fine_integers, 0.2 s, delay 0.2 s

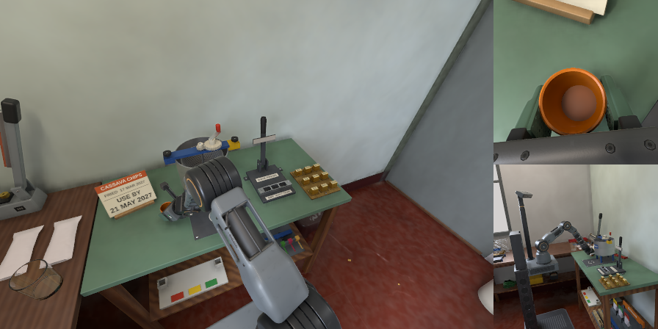R 645 175 42, 58 48 -66, 64 -77 0, 55. Base. Head -27 40. Camera 16 128 749, 68 -35 -64, -45 -89 0
64545,17503,4152,-24759,-8915,-11248,5533,0,0,0,-4713,6989

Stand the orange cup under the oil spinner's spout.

61102,14488,7038,-24856,-8767,-11293,5237,-14,0,2,-4708,6990
